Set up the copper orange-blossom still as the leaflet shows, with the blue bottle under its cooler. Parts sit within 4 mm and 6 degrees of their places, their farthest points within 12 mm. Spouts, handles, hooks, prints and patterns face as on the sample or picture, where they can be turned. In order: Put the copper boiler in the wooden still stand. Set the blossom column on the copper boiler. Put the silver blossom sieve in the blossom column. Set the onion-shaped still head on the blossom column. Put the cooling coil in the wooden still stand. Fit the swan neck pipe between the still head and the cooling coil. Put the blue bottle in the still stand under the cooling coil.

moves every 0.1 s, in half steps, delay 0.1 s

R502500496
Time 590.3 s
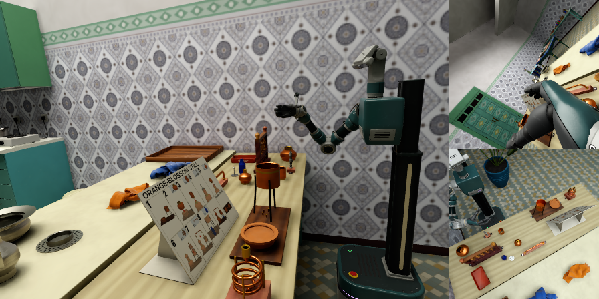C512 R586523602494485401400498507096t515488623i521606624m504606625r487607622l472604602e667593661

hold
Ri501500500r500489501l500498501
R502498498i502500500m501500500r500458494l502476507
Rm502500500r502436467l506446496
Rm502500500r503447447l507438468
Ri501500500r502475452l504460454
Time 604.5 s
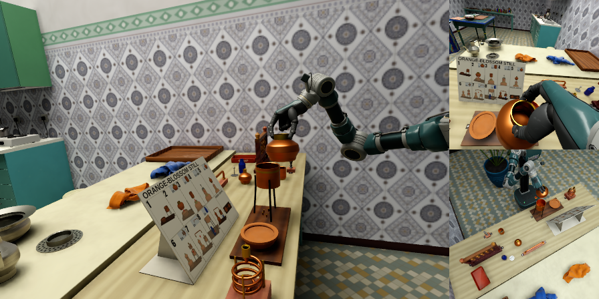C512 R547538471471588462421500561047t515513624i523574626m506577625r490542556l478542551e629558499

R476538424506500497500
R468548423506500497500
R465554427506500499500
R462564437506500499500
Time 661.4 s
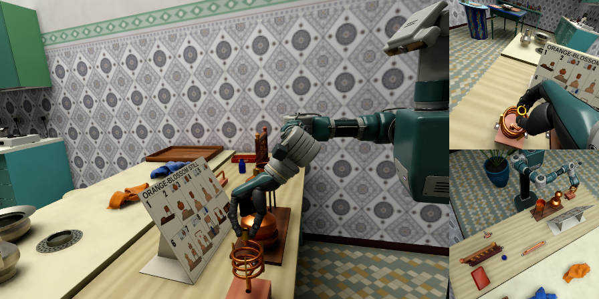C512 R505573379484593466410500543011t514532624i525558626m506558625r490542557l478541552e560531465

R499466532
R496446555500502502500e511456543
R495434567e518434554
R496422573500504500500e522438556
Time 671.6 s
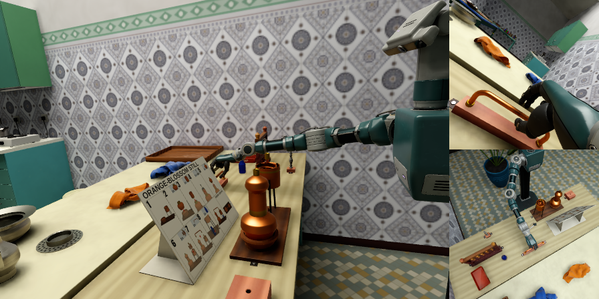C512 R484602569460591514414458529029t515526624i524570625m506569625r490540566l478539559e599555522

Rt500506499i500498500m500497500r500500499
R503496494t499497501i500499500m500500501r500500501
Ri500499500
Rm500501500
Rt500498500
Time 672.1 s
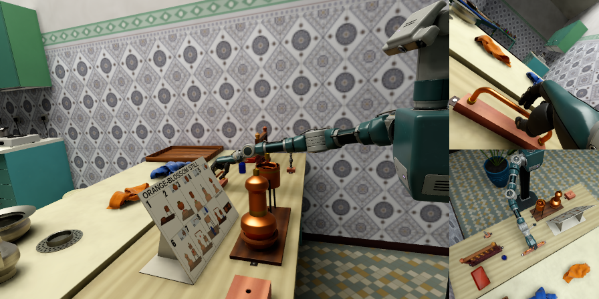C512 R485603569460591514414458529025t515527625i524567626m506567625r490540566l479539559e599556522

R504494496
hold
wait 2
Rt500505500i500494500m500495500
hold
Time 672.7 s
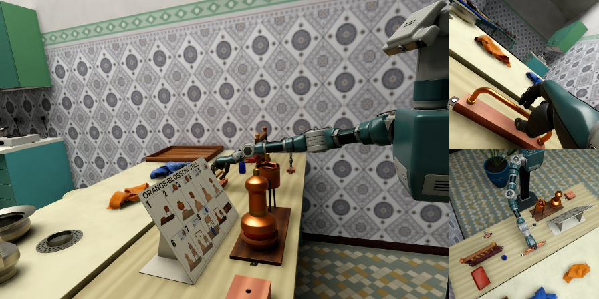C512 R485603569460591514414458529026t515526624i524567626m506567625r490540566l479539559e599555522

Rt500505500i500494500
Rt500504500i500494500m500495500
Rt500504500i500494500m500495500
Rt500504500i500494500m500495500
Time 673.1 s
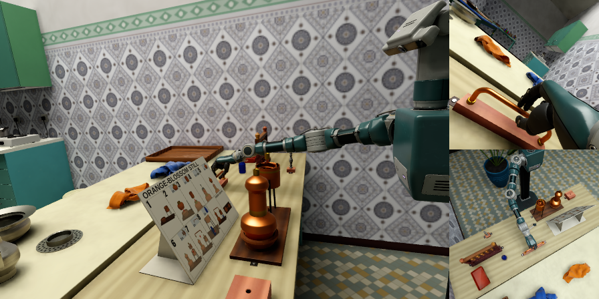C512 R485603569460591514414458529015t515532624i524561626m506562625r490540566l479539559e599555522

Rt500505500i500493499m500495500
R503498494t500500499i500498499m500495500
Rt500504498i499495498m500499499
Rt501513495i498493497m500496497r500501498l500500499
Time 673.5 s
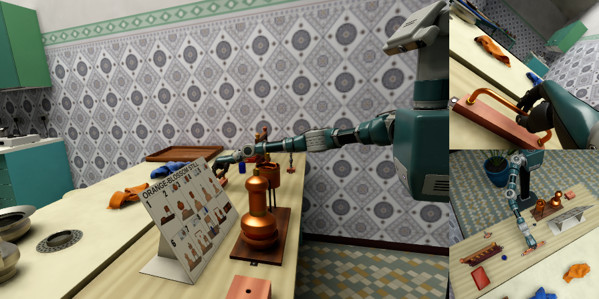C512 R485603569460591514414458529008t515533625i525556626m506557626r490540566l479539559e599555522

Rt502522493i497490497m500494496r500500497l500500497
Rt503523492i497488496m499492496
R503486494r500500497e498488502
R503466494i498487495m499491496r500500497l501500498
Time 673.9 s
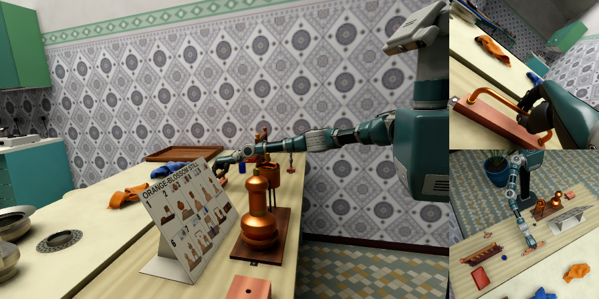C512 R485603569460591514414458529006t515536624i524556626m506557625r490540563l479540557e599555522

R504450496l501501498
R504448496r500500497l501501498
R503460494l500500498
R503476494
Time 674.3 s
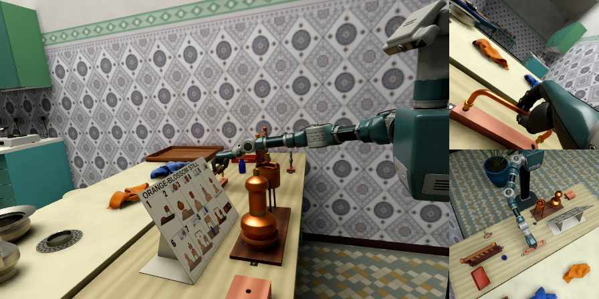C512 R485595569460591514414458529006t515535624i525555626m506557625r490540560l479540555e600550524

Rr500501497l500500498
hold
hold
R506478483r499501499l500501499
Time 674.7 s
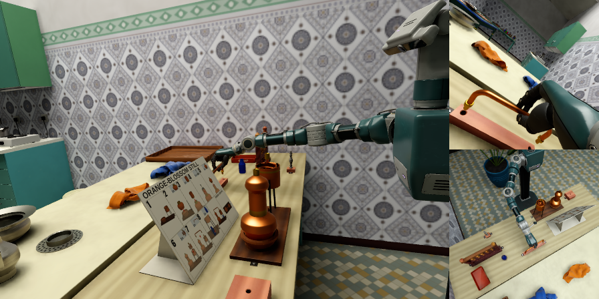C512 R485593569460591514414458529006t515535624i525555626m506557625r490541557l479540552e601549525

R513458470
R520432458500502500500
R523420449i496488495r500502499l500501499
R524410441
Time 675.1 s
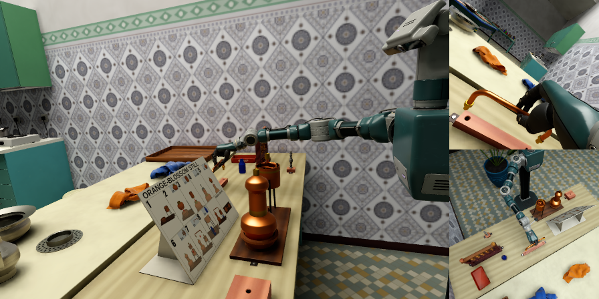C512 R487583563460591515415457530006t514535624i525555626m506557625r490542556l478541552e606545528

R524408441e528464517
R524408441500500498500e524458514
R522408441
R524410441498502498500
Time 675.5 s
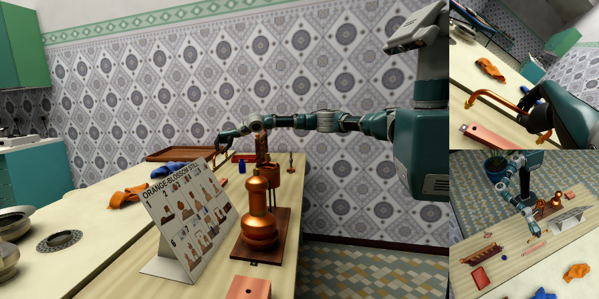C512 R492564552461591515415458530006t514535624i524555626m506557625r490543556l478542551e614537533

R522406443
R524410443
R522410441
R523412437
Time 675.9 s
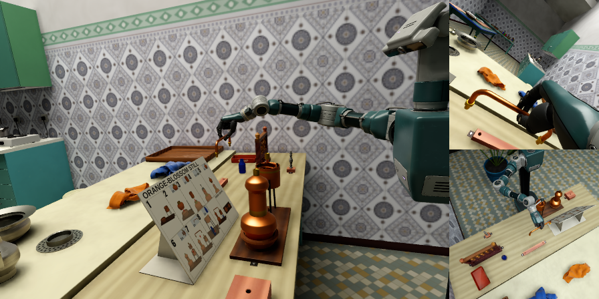C512 R496545540461591514415458532006t514535624i524555626m506557625r490543556l478542551e617530534

R525420433e498462496
R532442420500502498500
R537466410
R540486401
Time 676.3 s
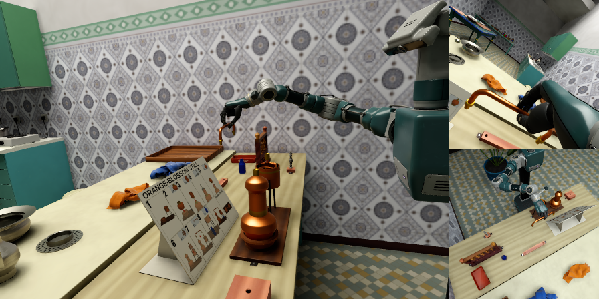C512 R502530525461591515415459533006t514535624i524555626m506557625r490543556l478542551e617523533

R542498401
R542504399498502498500
R541504397e487486493
R539504397e481482490
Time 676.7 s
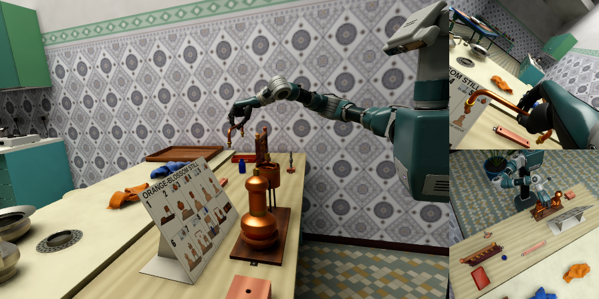C512 R510530504462591514415459534006t514535624i524555626m506557625r490543556l478542551e617521533

R540504399500502498500e475486489
R542504399e466486483
R541504397e461480478
R541504397e457476474
